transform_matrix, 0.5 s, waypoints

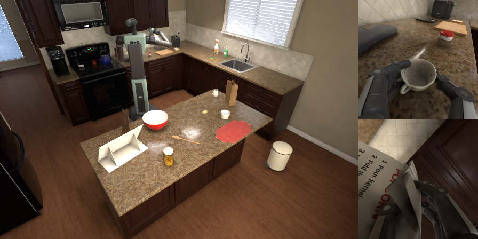R 722 -175 1440, 82 57 -1, -43 64 64, 1, tips 0 -8 143, 23 -4 145, 0 11 151, -23 -6 144. L 731 79 950, 82 -42 -38, -45 -89 2, 54, tips 0 37 144, 23 -23 145, 0 -35 147, -23 -28 146. Base. Camera -3154 -436 2303, 81 -5 -59, -7 -100 0
right matrix: -0.373 -0.427 0.824 0.722 0.525 0.635 0.567 -0.175 -0.765 0.644 -0.013 1.440; gripper: 0.001; thumb: 0.000 -0.008 0.143; index: 0.023 -0.004 0.145; middle: 0.000 0.011 0.151; ring: -0.023 -0.006 0.144
left matrix: 0.345 -0.448 0.825 0.731 -0.155 -0.894 -0.421 0.079 0.926 0.018 -0.378 0.950; gripper: 0.054; thumb: 0.000 0.037 0.144; index: 0.023 -0.023 0.145; middle: 0.000 -0.035 0.147; ring: -0.023 -0.028 0.146
base: 0.000 0.000 0.000

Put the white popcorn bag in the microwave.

right matrix: -0.374 -0.426 0.824 0.722 0.524 0.636 0.567 -0.175 -0.765 0.643 -0.014 1.440; gripper: 0.000; thumb: 0.000 0.001 0.139; index: 0.023 -0.006 0.144; middle: 0.000 -0.007 0.143; ring: -0.023 -0.007 0.143
left matrix: 0.345 -0.448 0.825 0.731 -0.154 -0.894 -0.421 0.079 0.926 0.018 -0.378 0.950; gripper: 0.056; thumb: 0.000 0.038 0.144; index: 0.023 -0.024 0.145; middle: 0.000 -0.036 0.147; ring: -0.023 -0.029 0.146
